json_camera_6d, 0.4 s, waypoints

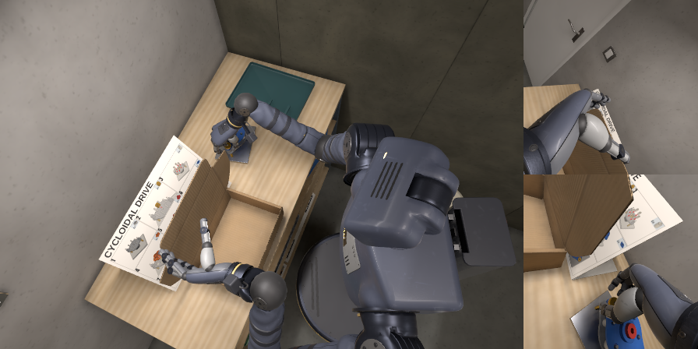R -120 -89 1248, 11 39 91, -94 34 -3, 14, tips 19 27 124, 15 70 125, 6 43 75, -10 40 66, -21 39 59. L -172 143 781, -50 -74 44, 78 -61 -13, 96, tips 15 12 123, 21 -106 124, 4 -106 125, -13 -107 122, -28 -104 102. Base. Camera 1198, -11 -39 -91
{"right": {"position": [-0.120, -0.089, 1.248], "rotation": [0.323, 0.856, -0.404, -0.940, 0.339, -0.032], "gripper": 0.014, "thumb": [0.019, 0.027, 0.124], "index": [0.015, 0.070, 0.125], "middle": [0.006, 0.043, 0.075], "ring": [-0.010, 0.040, 0.066], "little": [-0.021, 0.039, 0.059]}, "left": {"position": [-0.172, 0.143, 0.781], "rotation": [-0.363, -0.281, -0.888, 0.784, -0.607, -0.129], "gripper": 0.096, "thumb": [0.015, 0.012, 0.123], "index": [0.021, -0.106, 0.124], "middle": [0.004, -0.106, 0.125], "ring": [-0.013, -0.107, 0.122], "little": [-0.028, -0.104, 0.102]}, "base": [0.000, 0.000, 0.000]}

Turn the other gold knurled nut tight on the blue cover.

{"right": {"position": [-0.112, -0.113, 1.257], "rotation": [0.323, 0.855, -0.406, -0.940, 0.339, -0.033], "gripper": 0.018, "thumb": [0.016, 0.023, 0.125], "index": [0.015, 0.070, 0.125], "middle": [0.006, 0.043, 0.075], "ring": [-0.010, 0.040, 0.066], "little": [-0.021, 0.039, 0.059]}, "left": {"position": [-0.170, 0.142, 0.781], "rotation": [-0.362, -0.282, -0.889, 0.785, -0.607, -0.127], "gripper": 0.096, "thumb": [0.015, 0.012, 0.123], "index": [0.021, -0.106, 0.124], "middle": [0.004, -0.106, 0.125], "ring": [-0.013, -0.107, 0.122], "little": [-0.028, -0.104, 0.102]}, "base": [0.000, 0.000, 0.000]}
